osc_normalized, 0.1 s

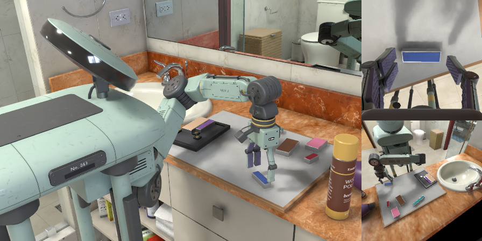R 516 -218 55, 0 0 -100, -33 -94 0, 81. Base. Camera -269 -825 673, 57 71 -42, 76 -65 -6

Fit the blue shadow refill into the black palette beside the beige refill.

[-0.001, 0.002, -0.030, 0.000, 0.000, 0.000, -0.35, 0.000, 0.000, 0.000]
